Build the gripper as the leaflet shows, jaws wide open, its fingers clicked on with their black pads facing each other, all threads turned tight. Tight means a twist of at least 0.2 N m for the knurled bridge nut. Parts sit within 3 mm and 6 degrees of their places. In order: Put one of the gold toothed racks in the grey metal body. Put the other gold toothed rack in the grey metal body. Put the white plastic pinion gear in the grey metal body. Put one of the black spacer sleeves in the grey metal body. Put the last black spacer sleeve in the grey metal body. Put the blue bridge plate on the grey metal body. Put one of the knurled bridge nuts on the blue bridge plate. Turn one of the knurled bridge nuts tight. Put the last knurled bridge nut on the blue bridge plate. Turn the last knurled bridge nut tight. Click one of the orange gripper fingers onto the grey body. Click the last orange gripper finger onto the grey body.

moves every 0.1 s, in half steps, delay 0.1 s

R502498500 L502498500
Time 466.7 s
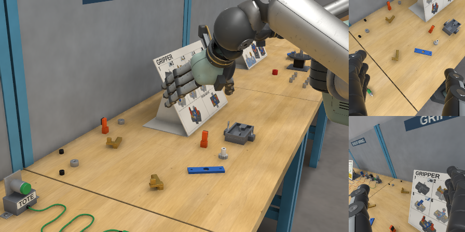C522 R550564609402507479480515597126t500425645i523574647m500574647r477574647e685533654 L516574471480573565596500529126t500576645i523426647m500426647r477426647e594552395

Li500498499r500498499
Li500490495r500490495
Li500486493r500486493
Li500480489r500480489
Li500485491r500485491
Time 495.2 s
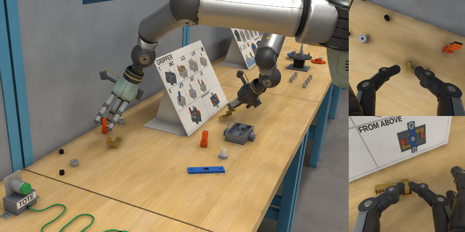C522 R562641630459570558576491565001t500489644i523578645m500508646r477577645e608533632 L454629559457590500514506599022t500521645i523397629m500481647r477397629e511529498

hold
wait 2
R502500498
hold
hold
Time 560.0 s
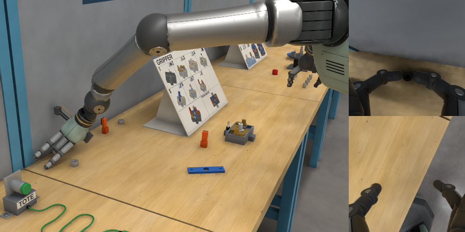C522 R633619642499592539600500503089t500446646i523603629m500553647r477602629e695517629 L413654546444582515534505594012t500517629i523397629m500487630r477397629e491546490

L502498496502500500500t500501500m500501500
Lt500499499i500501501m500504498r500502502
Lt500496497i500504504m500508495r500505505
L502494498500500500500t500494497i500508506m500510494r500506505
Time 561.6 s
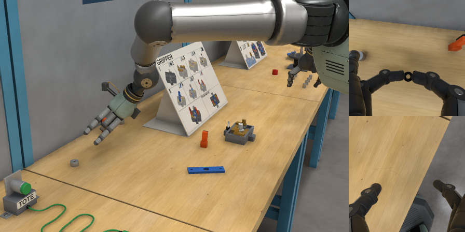C522 R633619642499592539600500503089t500446646i523603629m500553647r477602629e695517629 L456635555445582517536505593009t500516628i523418644m500490630r477414642e491537477

L628494528500502500500m500511494r500497498
L626494530500502500500t500493497i500501500
L628494530500502500500e497500604
L630494530500502500500e504500625
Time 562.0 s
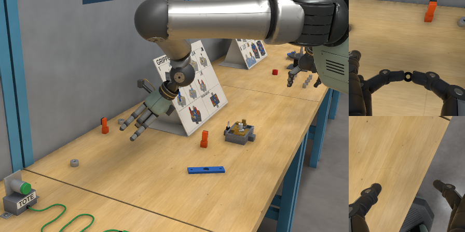C522 R633619642499592539600500503089t500446646i523603629m500553647r477602629e695517629 L480634560445582518537505593008t500516628i523419644m500490630r477415643e490538487

L628494532500502500500i500502501e518484651
L628494532500502500500e543460679
L624492530500502502500e568448689
L620492528498502502500e595448684
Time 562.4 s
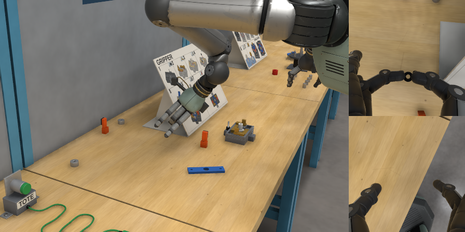C522 R633619642499592539600500502089t500446646i523603629m500553647r477602629e695517629 L510633567446582520540504592008t500516629i523421645m500490630r477415642e499531527

L620492528e614454666
L621494526500500500500e627462642
L624492528500502500500e646462625
L628492528500502500500e667450609
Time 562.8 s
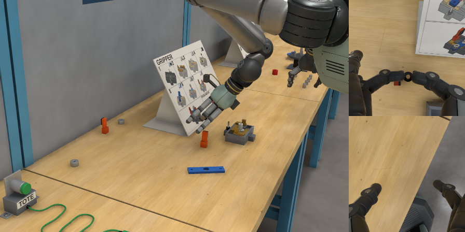C522 R633619643499592539600500502089t500446646i523603629m500553647r477602629e695517629 L533632572446582520541505591008t500516629i523421645m500490630r477414642e518524552

L628494530e685444586
L626496528500502500500e671456557
L621498526e628488532
L603510521500502498500t500495497i500501500m500508496e591516522
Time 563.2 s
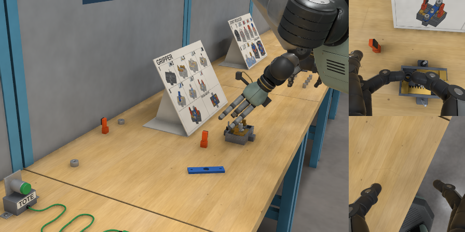C522 R634619643499592539600500502089t500446646i523603629m500553647r477602629e695517629 L561631578445581521542505590008t500516629i523421645m500490630r477414642e556514571

L577524517500502498500t500497498m500505498
L544534509r500496497
L516534503i500498499
L502522498i500497499r500495497
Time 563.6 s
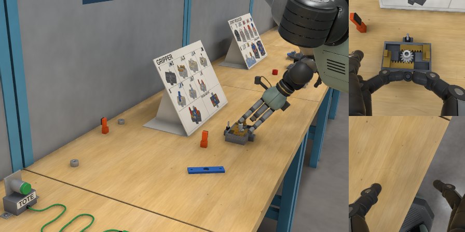C522 R633619643499592539600500503089t500446646i523603629m500553647r477602629e695517629 L575638582446582521543505590009t500516629i523422645m500489630r477415642e572521575

hold
Li500498499
Li500499499
hold
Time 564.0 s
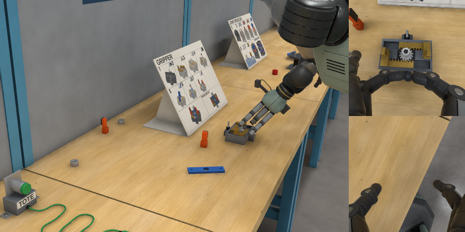C522 R633619643499592539600500503089t500446646i523603629m500553647r477602629e695517629 L575639581446582521543505590009t500516629i523419644m500489630r477410640e572522576

hold
hold
L496500494
L494500494
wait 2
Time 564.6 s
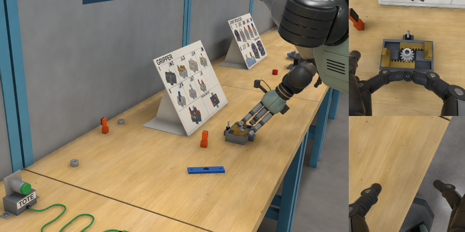C522 R633619643499592539600500503089t500446646i523603629m500553647r477602629e695517629 L574639581446582521543505590009t500516629i523418643m500489630r477410639e572522576

hold
L500504494
L499508492500502498500
L499510492
L498508496
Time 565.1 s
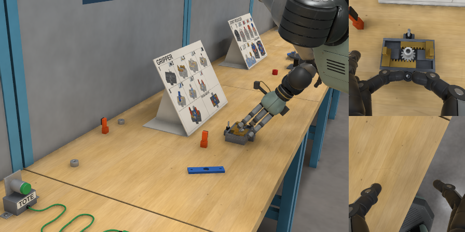C522 R633619643499592539600500503089t500446646i523603629m500553647r477602629e695517629 L574640580447582521544505590009t500516629i523418643m500489630r477410639e572523576

L500508498
L498508498
L498510496
L500514498m500506497r500499499
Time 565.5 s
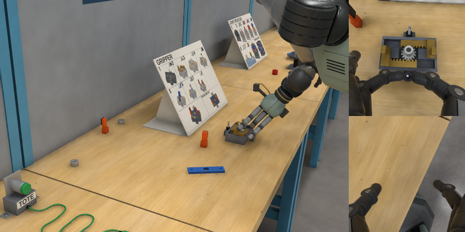C522 R633619643499592539600500503089t500446646i523603629m500553647r477602629e695517629 L574643580447582521544505590009t500516628i523418643m500489630r477410639e572525576

L500516498t500496499
L500514498
L500514498
L500514498e490522501
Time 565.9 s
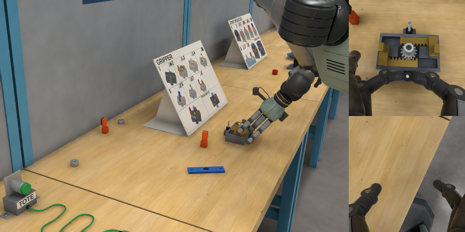C522 R633619643499592539600500503089t500446646i523603629m500553647r477602629e695517629 L574646580447582521544505590009t500516629i523418643m500489631r477413641e572528576

L500516496e486528501
L498514498e486530501
L498508498
hold
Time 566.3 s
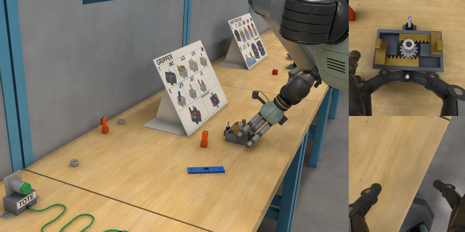C522 R633619643499592539600500503089t500446646i523603629m500553647r477602629e695517630 L574649580447582521543505590009t500516629i523418643m500489631r477413641e570532576

hold
hold
Lt500498499m500503499r500498499
Lt500500499m500501500r500499500
Lt500501500m500499500
